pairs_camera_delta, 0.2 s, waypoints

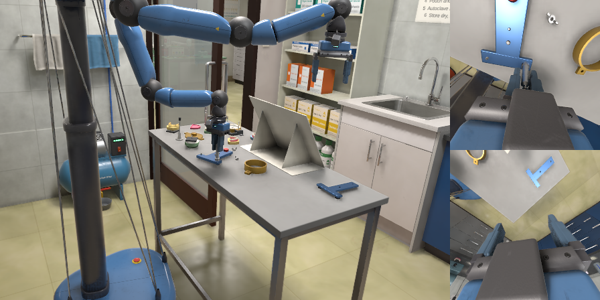R 354 -240 1280, -4 94 34, 100 5 -3, 94. L -34 -8 1692, -4 94 35, 79 24 -56, 22. Base. Camera 648, 4 -94 -34

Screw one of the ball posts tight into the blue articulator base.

R: position x=+1 y=+0 z=+0 | L: position x=+0 y=+0 z=+0 rotation rx=+2.2 ry=-50.2 rz=-18.5 | base forward=+0 left=+0 turn_left=+0.0
